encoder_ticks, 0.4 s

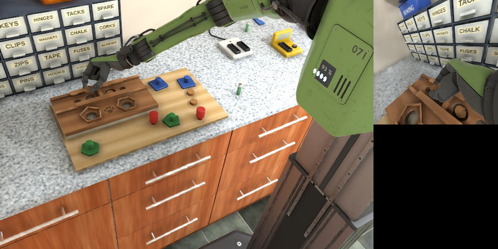R joints -23 57 62 6 127, 390 -621 992, 66 29 -69, 41 -91 0, 7, tips 16 32 124, 16 63 125, 6 45 63, -10 43 57. Torso joints 927. Base. Camera 569 260 1722, -38 -59 -71, -88 47 8
1785,2697,2757,2113,3498,7,16,32,124,16,63,125,6,45,63,-10,43,57,927,0,0,2048

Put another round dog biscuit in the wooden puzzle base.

1811,2672,2743,2088,3485,0,16,36,123,16,58,124,7,44,66,-10,42,58,927,0,0,2048
